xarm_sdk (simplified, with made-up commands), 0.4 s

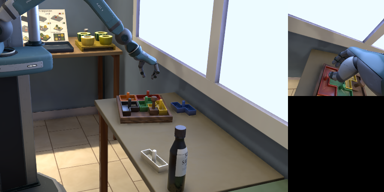R 219 633 142, -22 16 -96, 59 81 0, 27, tips 15 26 124, 24 68 125, 6 68 126. Base. Camera 1611 -212 647, -81 48 -35, 50 87 4
arm.set_servo_cartesian([218.6, 632.8, 141.5, -180.0, -15.6, 143.8])
arm.set_gripper_position(236)
arm.move_thumb(14.6, 26.1, 123.8)
arm.move_index(23.8, 67.7, 125.3)
arm.move_middle(6.4, 67.7, 125.5)
base.move(0.0, 0.0, 0.0)

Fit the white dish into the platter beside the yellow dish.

arm.set_servo_cartesian([219.0, 632.8, 141.4, -180.0, -15.5, 143.9])
arm.set_gripper_position(239)
arm.move_thumb(14.7, 26.6, 123.9)
arm.move_index(23.8, 67.8, 125.3)
arm.move_middle(6.5, 67.7, 125.5)
base.move(10.5, -0.3, -3.2)
